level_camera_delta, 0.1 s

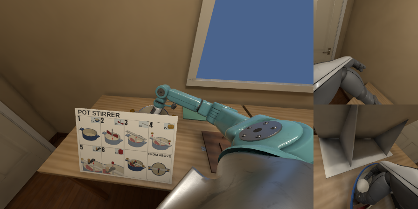R 8 518 407, 30 95 -4, -88 26 -41, 26, tips 15 19 124, 15 75 125, 6 44 68. L -431 30 179, 56 45 70, 77 3 -64, 96, tips 15 12 123, 21 -106 124, 4 -106 125. Base. Head -40 40. Camera 553, 0 64 76, 100 0 0

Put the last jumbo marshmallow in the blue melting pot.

R500488500500500500502t500498500i500501500m500500505
